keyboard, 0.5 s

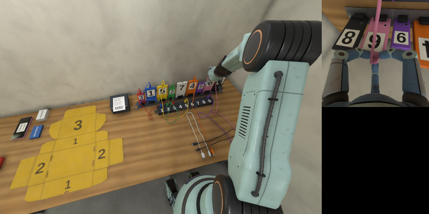R 345 573 650, 11 82 57, -96 -7 28, 21, tips 0 -18 133, 15 9 132, -18 9 133. Base. Camera 1509, 0 81 58, 100 0 0

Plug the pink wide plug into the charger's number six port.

> w2 i7 l2 x2 index -1 0 0 middle 2 0 0
